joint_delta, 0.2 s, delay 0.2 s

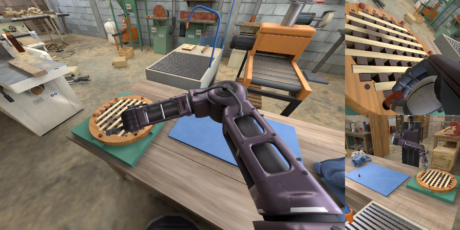R joints 96 -1 -106 96 50 -65 94, 478 182 102, 5 9 -99, 94 33 8, 8, tips 14 27 105, 20 48 105, 5 49 105, -9 36 47, -18 35 43. Torso joints 591. Base. Camera 133 1 536, 71 1 -70, 2 -100 0

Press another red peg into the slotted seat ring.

R499501500502499500501492t503513496i498490496m500497499r500500500l501500500 B500500500
